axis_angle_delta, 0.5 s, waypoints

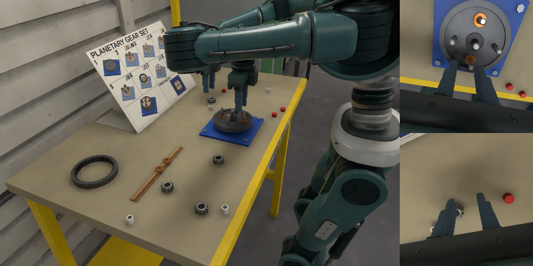R 527 -172 46, 1 0 -100, -14 -99 0, 33. L 330 14 101, 0 0 -100, -3 -100 0, 28. Base. Camera 58 828 563, 39 -74 -55, -90 -44 -4

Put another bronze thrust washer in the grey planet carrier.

right position: 0.0 0.0 0.0
left position: 6.0 10.5 -1.0; rotation: -0.01 0.00 -1.00 30.3; gripper: 3.6
base: 0.0 0.0 0.0
